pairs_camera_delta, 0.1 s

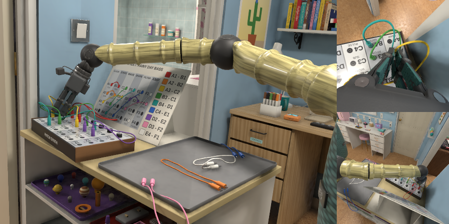R -400 -12 1262, -55 83 10, -17 -23 96, 6. Base. Camera 1217, 8 -97 -23

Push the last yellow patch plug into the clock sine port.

position x=-1 y=+6 z=+1 grip=-6 | base forward=+0 left=+0 turn_left=+0.0
